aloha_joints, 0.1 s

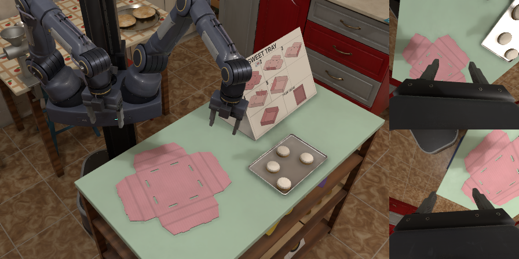R joints -54 38 -18 81 -5 74 58, 420 62 214, 2 0 -100, 30 95 1, 84. L joints 24 22 1 74 -15 81 -48, 451 436 194, -5 -10 -99, 46 88 -12, 70. Torso joints 501. Base. Camera 1361 259 1064, -72 7 -69, 8 100 1
[0.418, 0.380, 0.022, 1.299, -0.259, 1.418, -0.839, 0.64, -0.935, 0.665, -0.308, 1.415, -0.096, 1.289, 1.008, 0.77, 0.501, 0.000, 0.000, 0.000]

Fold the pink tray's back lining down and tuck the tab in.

[0.435, 0.457, 0.088, 1.280, -0.241, 1.419, -1.089, 0.55, -1.009, 0.722, -0.344, 1.461, -0.056, 1.187, 1.257, 0.40, 0.501, 0.000, 0.000, 0.000]
